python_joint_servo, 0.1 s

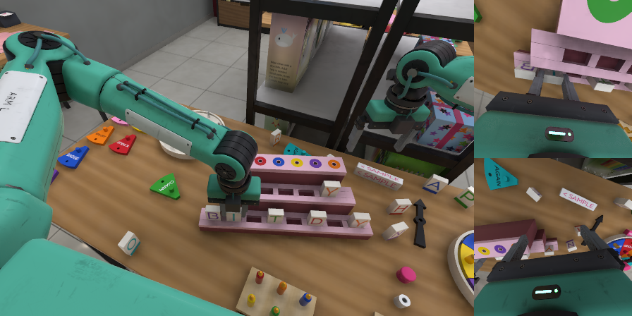R joints 95 37 -92 93 -86 91 -141, 626 -178 983, 0 0 -100, 30 -95 0, 110. L joints 97 36 -111 130 82 -75 109, 403 120 875, 1 2 -100, 25 -97 -2, 37. Torso joints 600. Base. Camera 131 24 1390, 64 21 -74, 31 -95 0
right.servo_j([1.654, 0.643, -1.603, 1.629, -1.507, 1.588, -2.466])
right.gripper.move(0.110)
left.servo_j([1.690, 0.630, -1.941, 2.277, 1.433, -1.300, 1.902])
left.gripper.move(0.037)
torso.move(0.600)
base.move(0.000, 0.000, 0.000)

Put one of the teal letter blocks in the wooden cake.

left.servo_j([1.691, 0.632, -1.941, 2.277, 1.435, -1.301, 1.900])
left.gripper.move(0.052)
